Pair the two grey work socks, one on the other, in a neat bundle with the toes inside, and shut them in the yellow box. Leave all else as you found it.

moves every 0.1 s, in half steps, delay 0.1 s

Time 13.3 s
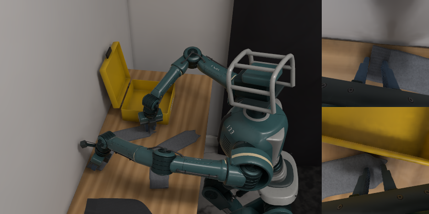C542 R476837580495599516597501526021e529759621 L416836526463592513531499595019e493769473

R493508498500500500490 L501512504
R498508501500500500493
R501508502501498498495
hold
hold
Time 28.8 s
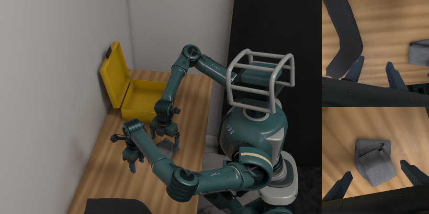C542 R495821542501600500586500449110e526747607 L468799493500600500551500586050e509745429

R500540494
R498552494
R499552496499500502500
R499546498
R502534499
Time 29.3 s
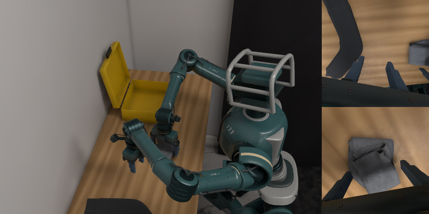C542 R495833541499600500586501449110e522752606 L468799493500600500551500586050e509745429

R500524500
R500512500
R500506500500500500460
R500504500500500500460
R500504500500500500460
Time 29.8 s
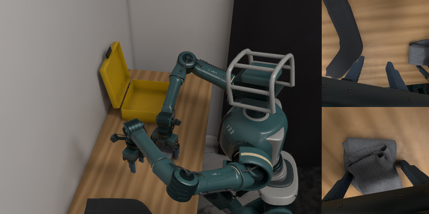C542 R495837541499600500586501449101e522754605 L468799493500600500551500586050e509745429

R502504499499500498460
R502502499499500498490
R502502499499500498490
R502504499499500498490
R500504500499500498490
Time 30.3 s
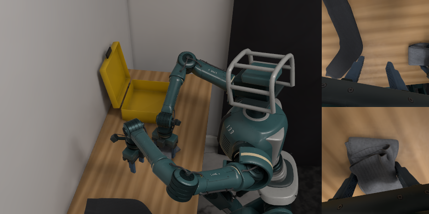C542 R495837541499600500586501449068e522754605 L468799493500600500551500586050e509745429

R502504499499500498490
R501504502500500500490
R502504501500500500490
R502504499499500498490
R502504499499500498490
